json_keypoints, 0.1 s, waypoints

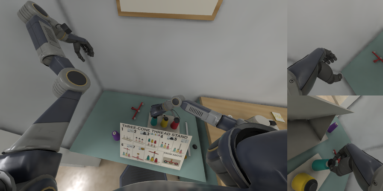R 418 -151 164, 20 -1 -98, 0 100 -1, 8, tips 16 29 124, 16 59 126, 7 44 66, -10 42 59, -21 41 53. L 696 231 517, -6 -2 -100, -83 55 3, 50, tips 15 -15 124, 21 -79 126, 4 -79 125, -12 -80 122, -27 -82 109. Base. Camera 110 -13 822, 61 -10 -78, -16 -99 0
{"right": {"points": [394.7, -149.4, 281.6, 418.3, -164.7, 164.1, 418.4, -137.0, 163.8], "thumb": [15.8, 29.3, 124.4], "index": [15.6, 59.4, 125.6], "middle": [6.8, 44.4, 66.1], "ring": [-9.9, 41.7, 59.0], "little": [-21.4, 40.5, 53.2]}, "left": {"points": [702.9, 233.8, 636.5, 667.1, 250.3, 517.9, 725.1, 211.8, 515.5], "thumb": [15.0, -14.6, 124.3], "index": [21.0, -79.3, 125.5], "middle": [4.2, -79.3, 125.2], "ring": [-12.4, -80.0, 121.6], "little": [-27.4, -82.2, 109.4]}, "base": [0.0, 0.0, 0.000]}

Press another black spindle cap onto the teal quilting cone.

{"right": {"points": [393.9, -150.6, 271.8, 418.7, -161.4, 154.4, 418.8, -141.4, 154.3], "thumb": [16.2, 34.7, 123.3], "index": [16.0, 54.5, 124.3], "middle": [6.8, 44.3, 65.9], "ring": [-10.0, 41.7, 58.7], "little": [-21.0, 40.6, 53.2]}, "left": {"points": [702.5, 234.4, 636.6, 666.6, 251.0, 518.0, 725.0, 212.5, 515.6], "thumb": [15.1, -14.3, 124.4], "index": [20.9, -79.1, 125.5], "middle": [4.1, -80.4, 124.8], "ring": [-12.5, -79.6, 121.6]}, "base": [0.7, 0.0, 0.001]}
